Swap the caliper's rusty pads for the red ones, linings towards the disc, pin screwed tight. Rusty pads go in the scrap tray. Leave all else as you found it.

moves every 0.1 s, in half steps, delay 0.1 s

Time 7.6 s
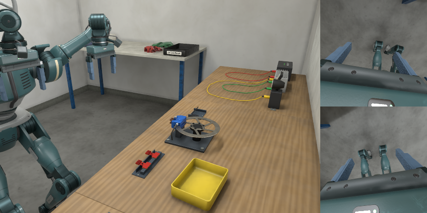C523 R395566432500600501443501418110e330524396 L441571505500600500443500418110e425528578

hold
R500496500 L500496500
R500486500e500486500 L500486500e500486500
R500472500e500470500 L500472500e500470500
R500460500e500458500 L500460500e500458500
R500450500e499456502 L500452500e500456500
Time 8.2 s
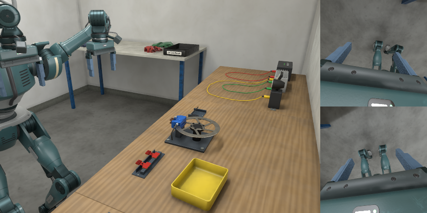C523 R395562432500600501443501418110e330521396 L441567505500600500443500418110e425525578

R500448500e501456503 L500448500e499456497
R500454500e499458502 L500452500e498458499
R500462500e500460500 L500460500e500460500
R500462500e501460498 L500462500e500460500
R500460500e501460498 L500462500e502460501
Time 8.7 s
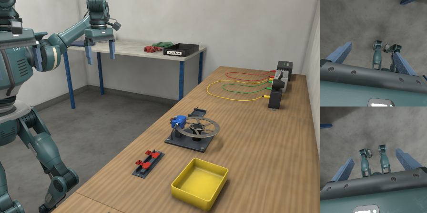C523 R395550432500600501443500418110e330509396 L441555505500600500443500418110e425514577

R500456500e500458500 L500458500e500458500
R500458500e500458500 L500458500e500458500
R500460500e500458500 L500458500e500458500
R500460500e500458500 L500460500e500458500
R500458500e500458500 L500460500e500458500
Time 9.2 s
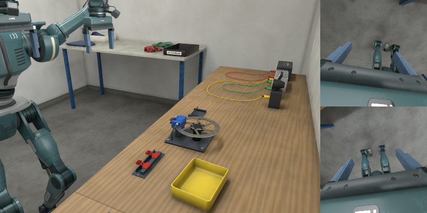C523 R395537432500600501443501418110e330496396 L441542505500600500443500418110e425501577

R500462500e501460498 L500464500e500460500
R500474500e500466496 L500474500e502466501
Re499482497 L500488500
hold
R500500500
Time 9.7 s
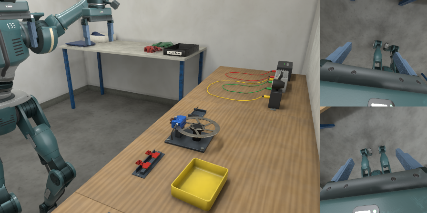C523 R395532432500600501443500418110e330489396 L441537505500600500443500418110e425494578

hold
hold
hold
B505501502
B514504507
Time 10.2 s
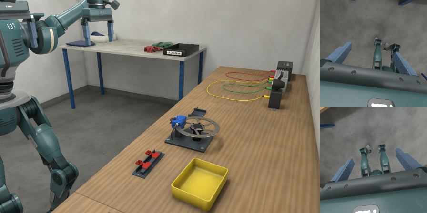C523 R395532432500600501443501418110e330489396 L441537505500600500443500418110e425494578

B525507513
B535510518
B544512522
B552515526
B558517530
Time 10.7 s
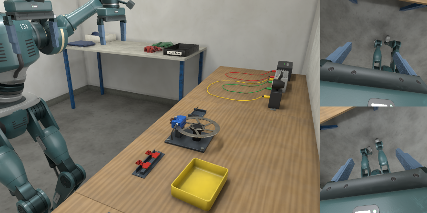C523 R416531431500600501448501415110e350489391 L457537507500600500448500415110e435494578

B562518532
B564519533
B565519533
B564519533
B562518532
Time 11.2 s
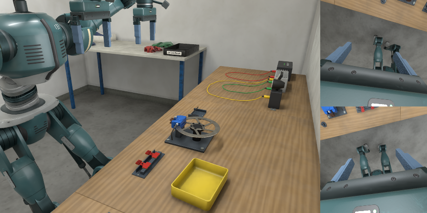C523 R462532433500600501459501409110e406489385 L493537513500600500459500409110e464494581

B557517529
B551515526
B543512522
B534509518
B523507512
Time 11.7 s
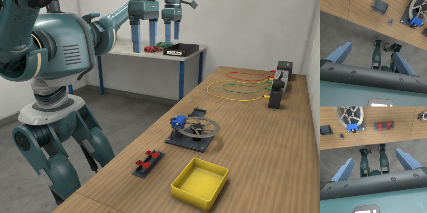C523 R494532438499600501468500405110e442489385 L517537521500600500468500405110e482494586

B513504507
hold
hold
hold
hold
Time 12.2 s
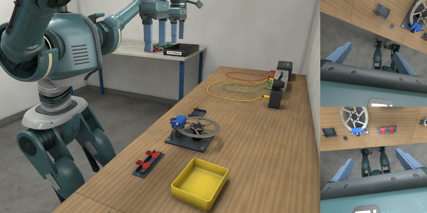C523 R498531438500600501469501405110e447489385 L520537522500600500469500405110e484494587

hold
hold
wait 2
L503502499498500499500
L507504494497502497500
L513508490496502494500
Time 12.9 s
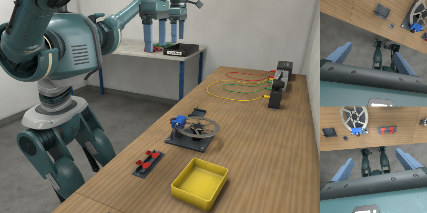C523 R498532439500600501469501405110e447489385 L520537522500600499469499405110e484494587

L519512486494502493500
L525514482491504490500
L529516478488506486500
L533516473487506484500
L537518470484508482500
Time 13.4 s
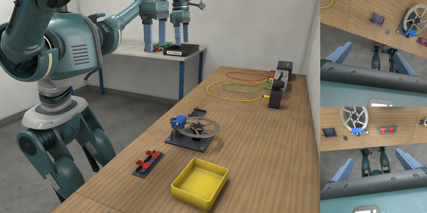C523 R498532439500600501469501405110e447489385 L526540518508599493466496406110e485496587

L543518466483510479500
L546518463482510477500
L547516457479512473500
L548512453477514473500e512532507
L548508453476516470500e512536507
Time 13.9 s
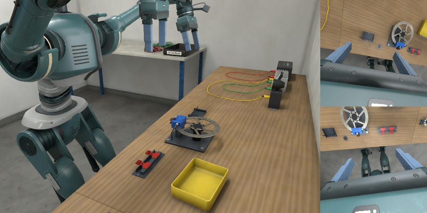C523 R498532438500600501469501405110e447489385 L537545509526593476456490411110e488501587

L547504451476518466500e509534508
L545498447475520463500e506530511
L540492448473522462500e507534509
L532488446472526459500e506538511
L523482447471528457500e503538512
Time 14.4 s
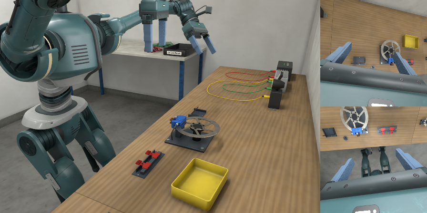C523 R498531439500600501469501405110e447489385 L550545495547574451438488422110e491509589

L513474449471528455500e502536512
L499470452470530454500e499538513
L486464452470534452500e499540513
L471462457471536451500
L457460464473538447500
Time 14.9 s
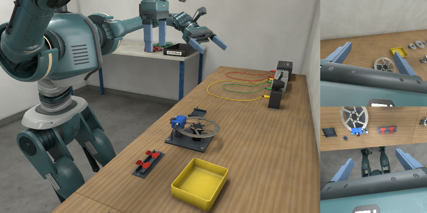C523 R498531439500600501469501405110e447489385 L552539482552536423417502444110e491519592

L439460469473542442500
L423460476475544437500
L408466480478546430500e498534506
L396474483483550423500e501532503
L390490487488550416500
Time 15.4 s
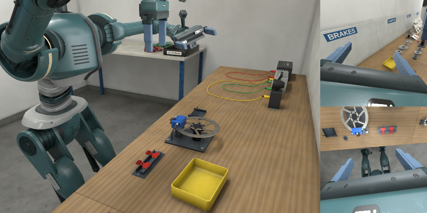C523 R498531439500600501469501405110e447489385 L535529474526494404413543474110e490528595

L392508493492548414500
Re499500502 L400522494494546413500e515514485
Re499500502 L412538497497544411500e519516480
Re501500503 L426554501499544410500e520516478
Re500500500 L440568507501542411500e521512476
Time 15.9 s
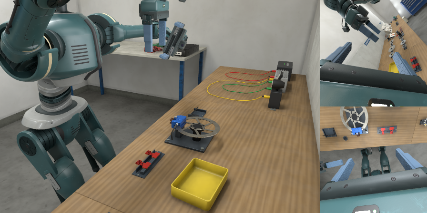C523 R498532439500600501469500405110e447489385 L506533471470492405473596501110e493534591

L454578511504542415500e519514476
L468586514504542419500e519514476
L483594519507542423500e520512474
L496596524508542425500e520508474
L511592529511540429500e517508475
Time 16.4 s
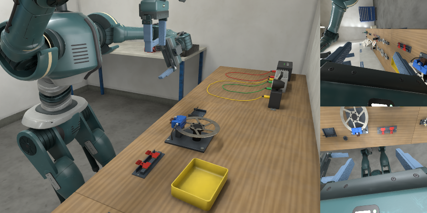C523 R498532438500600501469500405110e447489385 L497553474445528421542591503110e498537586

L523590532513540434500e515514476
L535586535516538437500e513516475
L545582537518536443500e512516477
L552572540521534446500e512516477
L557562540521532450500e512512477
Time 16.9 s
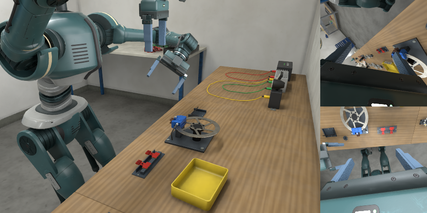C523 R498531439500600501469500405110e447489385 L504576483450570449585552488110e501541580

L560554539524530454500e511510479
L562546538525528458500e510514476
L562536538523524462500e509512480
L560528537523520466500e507508483
L557522535524518469500e507510483
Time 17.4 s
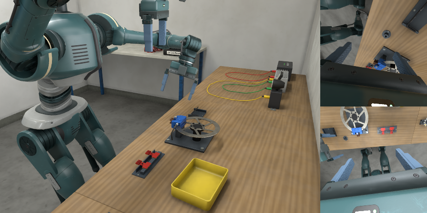C523 R498531439500600501469501405110e447489385 L519590494473594477594520471110e504544574

L554516532523516473500e505512483
L550512530522514475500e504512485
L543506527520512478500e504510486
L536504527519508482500e503510488
L534502523517506486500e502508490
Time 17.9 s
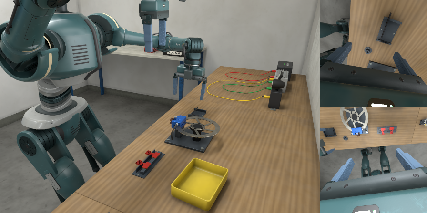C523 R498531439500600501469501405110e447489385 L534594503496600502592504460110e506548570

L529500519514506487500e502508490
L521500516511506490500e503502493
L519498512510504491500e502502494
L513498510507502494500e502502494
L508500506504500495500e500506496
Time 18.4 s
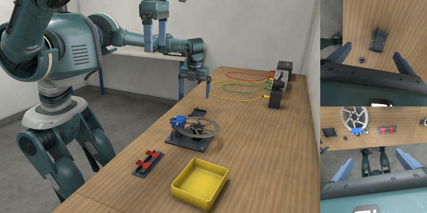C523 R498532438500600501469501405110e447489385 L540594508506599513590500456110e506549568

Le500500500
hold
L500498500
hold
hold
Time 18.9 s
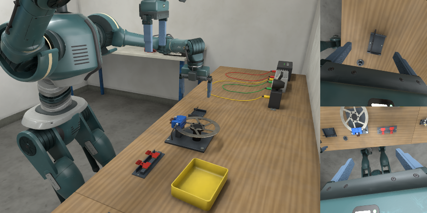C523 R498532438500600501469501405110e447489385 L541594509508599515590499456110e506549568

hold
R502504501500504500500
R506508501500512500500
R512516503498520499500e514514502
R518522503498528499500e523522503
R522528505500534500500e524524504
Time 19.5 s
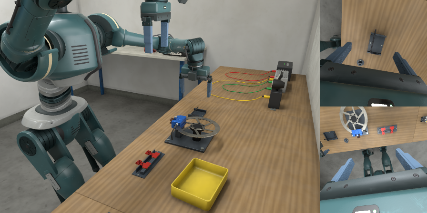C523 R499533439500600500462500408110e448490385 L541594509508599515590499456110e506549568

R525534507498542499500e526528505
R527540509498550499500e530534506
R528546510498556499500e532540507
R530550511499560497500e532542507
R531552513499562497500e533546510
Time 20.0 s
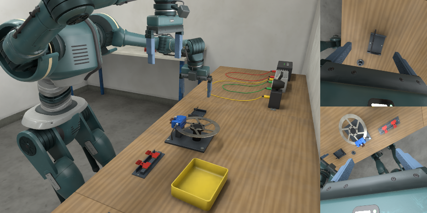C523 R506543441500600499428499431110e455499387 L541594509508599515590499456110e506549568

R530554515501566498500e532550512
R528558516501568498500e530556511
R526558516501568498500e528554512 L500500500
R523558518501566498500e525552513
R520556519501566498500e522552514
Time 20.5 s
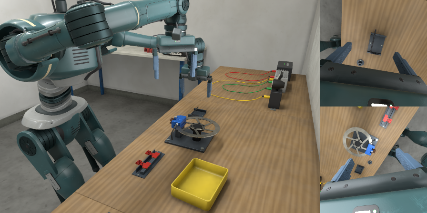C523 R513558445500600498401500484110e464512390 L541594509508599515590500456110e506549568

R518554519501562498500e520550515
R516550518501558498500e514546513
R513546516501552498500e512544512
R509538515501544498500e510540511
R506532511502536501500e506530507
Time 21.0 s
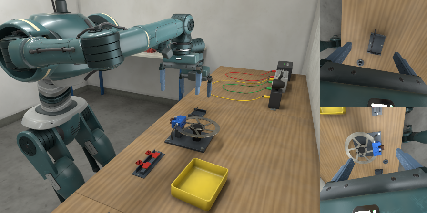C523 R518573450500600499409500542110e469527395 L541594509508599515590499456110e506548568

R504526511502528501500e504524506
R504518506501520498500e503518503
R503510503500510500500 Le501504498
R499502502500504500500
hold
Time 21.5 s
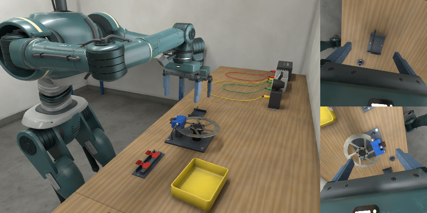C523 R519577452500600500419500559110e470531396 L541594509508599515590499456110e506548568

hold
hold
R501514498500510500460 L503540508502500501460
R501530498500520500460 L507580514502500501460
R500544500500518500460 L509596519499500502460
